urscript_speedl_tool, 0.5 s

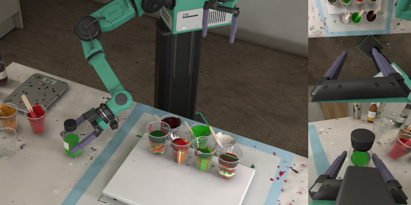R -264 1209 1247, -78 47 -42, -47 0 88, 80. L 223 880 1407, 0 100 0, -92 0 39, 80. Camera 1264, 1 64 77, 100 -2 0

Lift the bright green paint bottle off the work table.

speedl(in_tool([0.000, 0.001, 0.006, 0.00, 0.00, 0.00]), a=5) # right
rq_move(128) # right
speedl(in_tool([0.000, 0.000, 0.000, 0.00, 0.00, 0.00]), a=5) # left
rq_move(0) # left
